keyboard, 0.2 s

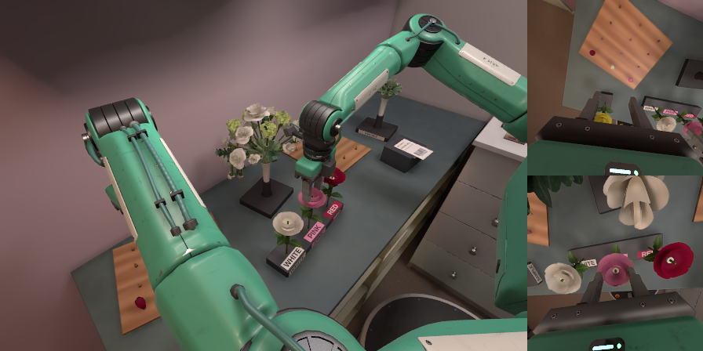R 113 504 517, 0 100 0, 63 0 78, 47. L -205 404 338, 0 100 1, 61 -1 79, 53. Base. Camera 687, -2 65 76, 100 3 0

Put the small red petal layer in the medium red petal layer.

R> d1 r3
